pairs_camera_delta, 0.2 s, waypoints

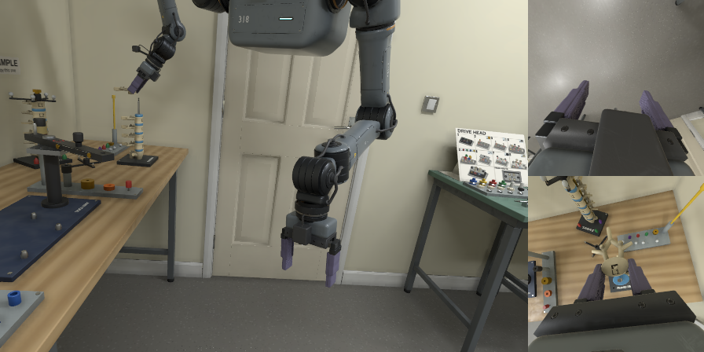R -532 -356 1270, -66 73 18, -7 -30 95, 43. L 94 201 658, -2 97 23, -80 -16 58, 94. Base. Camera 1213, 11 -95 -29

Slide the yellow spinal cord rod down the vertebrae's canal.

R: position x=+16 y=+4 z=+3 rotation rx=+0.1 ry=+1.4 rz=+2.5 grip=-10 | base forward=+0 left=+0 turn_left=+0.0
